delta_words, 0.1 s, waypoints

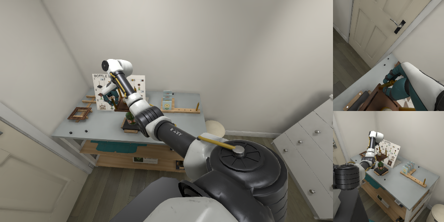R -303 479 509, 1 100 -1, -98 1 -20, 7, tips 14 34 125, 24 56 126, 6 57 125, -10 42 58, -21 41 52. Base. Head -41 46. Camera 1476, 1 73 68, 100 -1 0

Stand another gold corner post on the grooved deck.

R right 0 open 5t500497500i500504500m500503500r500500500l500500501 B500500500 E498500
